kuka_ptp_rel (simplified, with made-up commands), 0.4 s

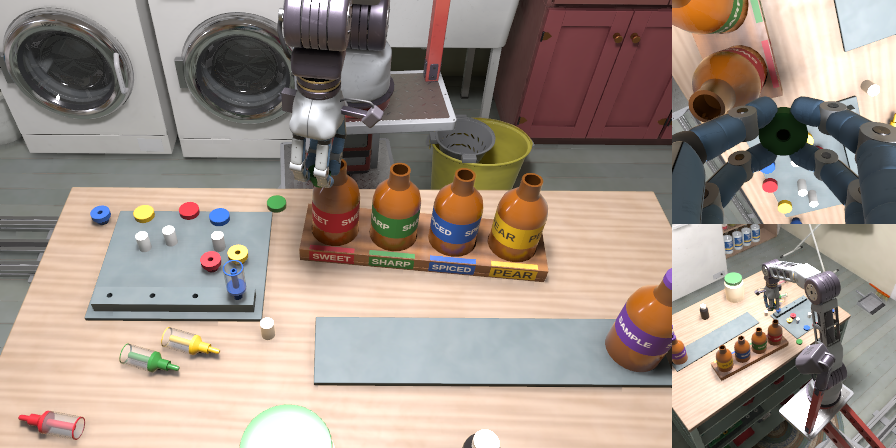R joints 12 14 104 0 62 10, 767 -108 231, 0 -1 -100, 92 -38 1, 9, tips 19 -12 145, 18 13 145, -18 11 145, -18 -14 145. Torso joints 399. Base. Camera 1468 -141 862, -68 6 -73, 8 100 1

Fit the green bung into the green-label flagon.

PTP_REL {A1 -10.76, A2 -5.28, A3 6.38, A4 -0.02, A5 -1.08, A6 10.76}
GRIP(0.0)
